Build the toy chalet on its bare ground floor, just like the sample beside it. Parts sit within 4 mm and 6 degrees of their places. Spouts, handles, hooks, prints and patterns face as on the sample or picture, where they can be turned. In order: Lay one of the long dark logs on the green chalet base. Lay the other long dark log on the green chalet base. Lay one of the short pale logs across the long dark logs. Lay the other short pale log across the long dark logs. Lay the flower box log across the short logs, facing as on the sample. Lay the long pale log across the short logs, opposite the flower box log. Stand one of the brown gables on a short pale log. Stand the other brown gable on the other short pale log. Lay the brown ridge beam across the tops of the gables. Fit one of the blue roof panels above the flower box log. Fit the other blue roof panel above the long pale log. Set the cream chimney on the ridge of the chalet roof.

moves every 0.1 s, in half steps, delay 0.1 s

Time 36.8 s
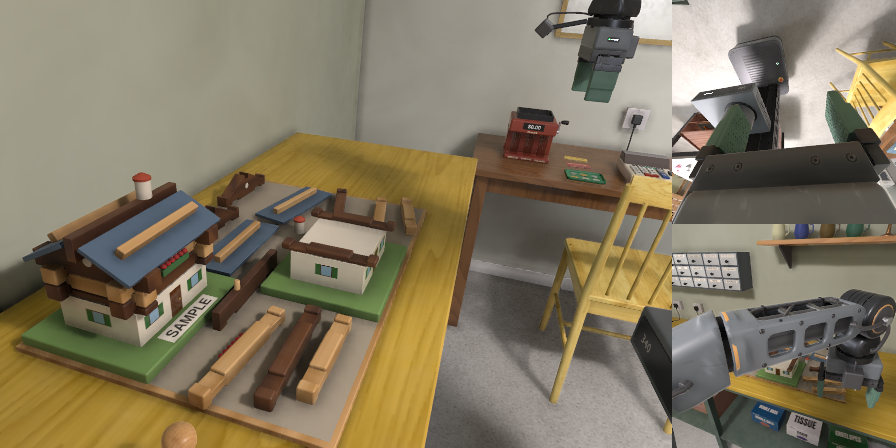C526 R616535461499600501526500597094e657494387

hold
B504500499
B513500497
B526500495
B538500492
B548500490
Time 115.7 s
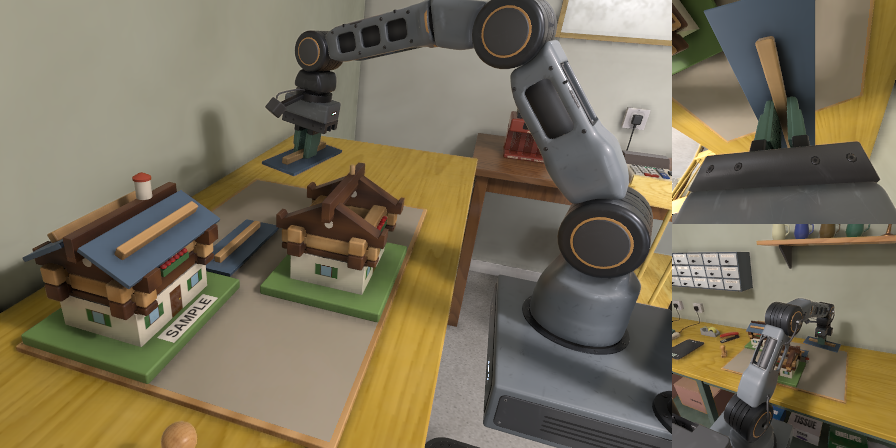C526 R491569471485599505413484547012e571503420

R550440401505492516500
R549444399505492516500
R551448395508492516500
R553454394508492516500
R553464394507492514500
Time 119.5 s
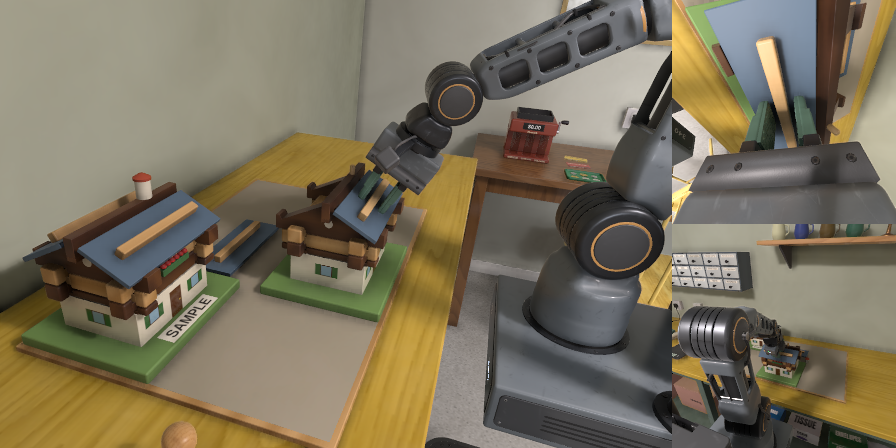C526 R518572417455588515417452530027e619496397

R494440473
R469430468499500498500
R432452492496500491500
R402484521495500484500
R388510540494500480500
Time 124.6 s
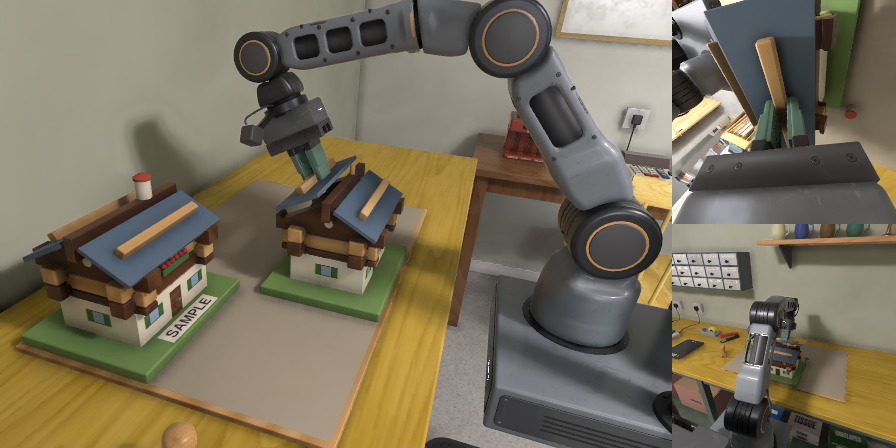C526 R496567424543589484416546530012e556510412

R501504502
R503508501
R501510502
R500512500501500502500
R500512500
R500510500
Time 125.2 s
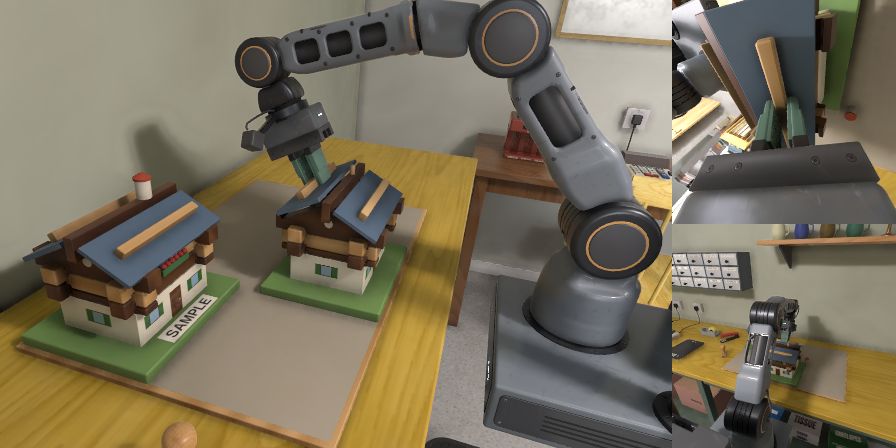C526 R496570424543589485416546530012e556510412

R498510501
R498510501
R498508501
R498506501
hold
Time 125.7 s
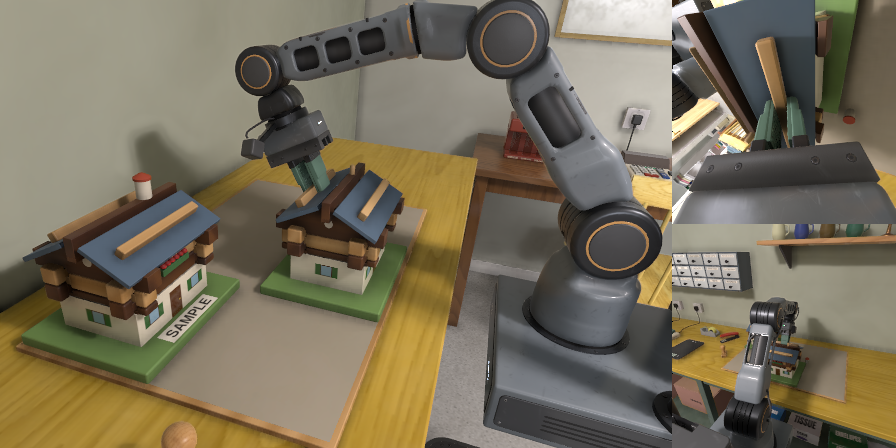C526 R496573425543589485416546530012e555511412

R500502500
hold
hold
R500502500500500500515
hold
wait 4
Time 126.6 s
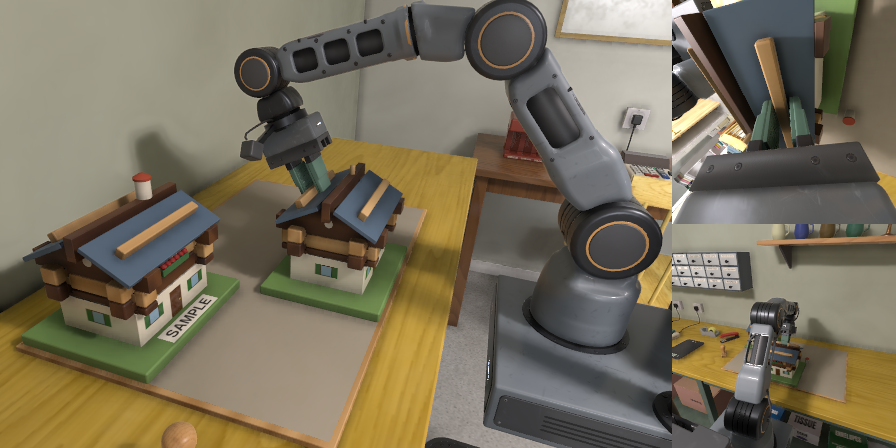C526 R496573425543589484416546530026e555511412

hold
hold
R497490502498498501500
R488470508497496502500
R476470533493484507515
R467486570484466515500
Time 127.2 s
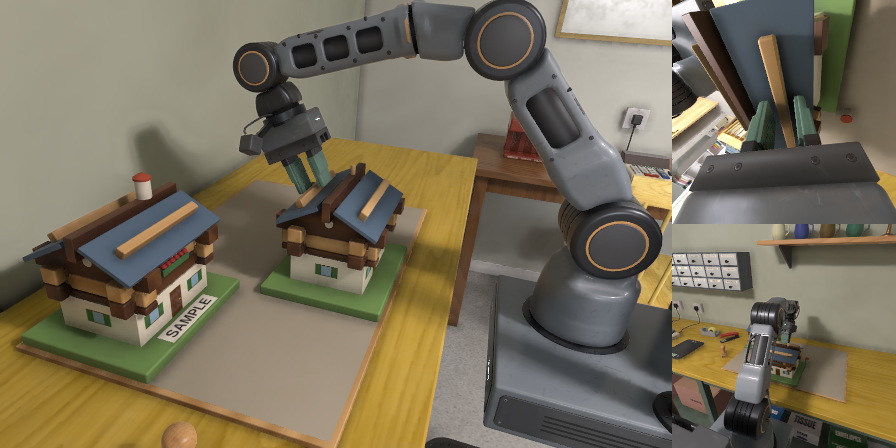C526 R494569426542589484415545526027e553512413

R465508597475452524500
R469524606474444529500
R476544602473438532500
R481564591475436531500
R488580570479440530500
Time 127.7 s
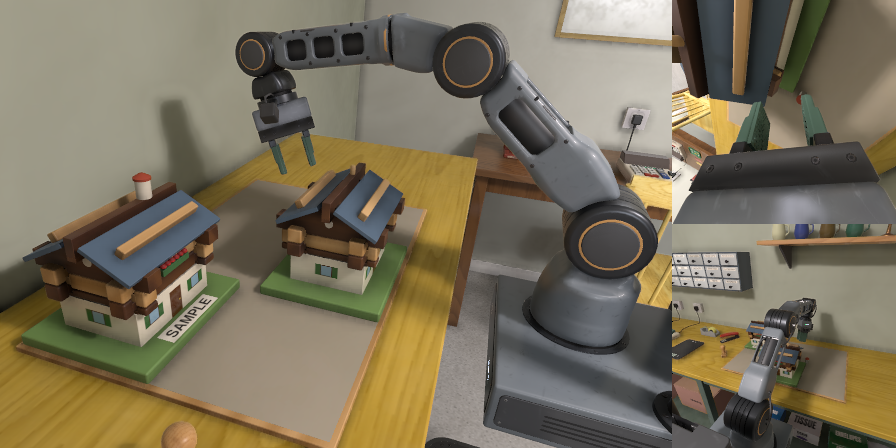C526 R486575452528594481407522472042e548522427

R497590540484446527500
R504582514490460521500
R506562501493474514500
R505536497497486509500
R503514498
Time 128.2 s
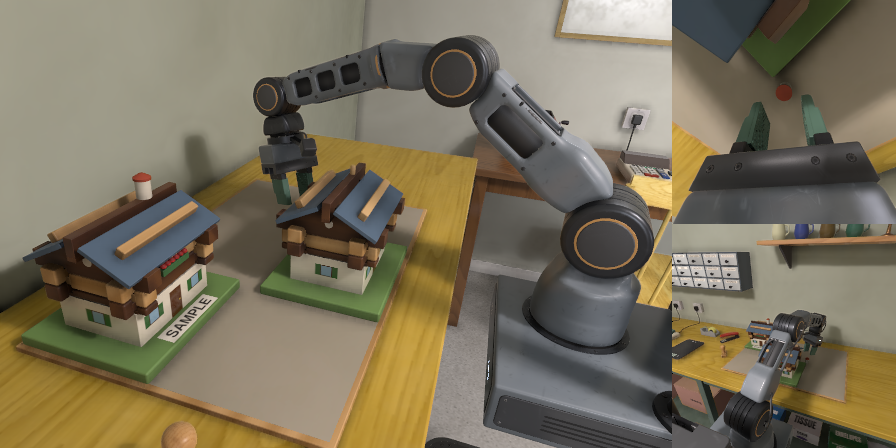C526 R486595460518596478423500437042e548524430

hold
hold
R501512497
R504526495
R505534492
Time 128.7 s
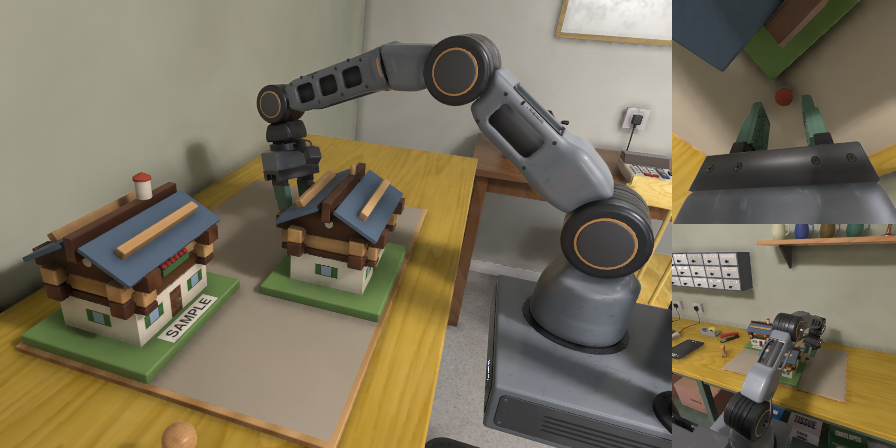C526 R486598459517596479423499436042e548524430

R506532491
R506526494
R503518498
hold
hold
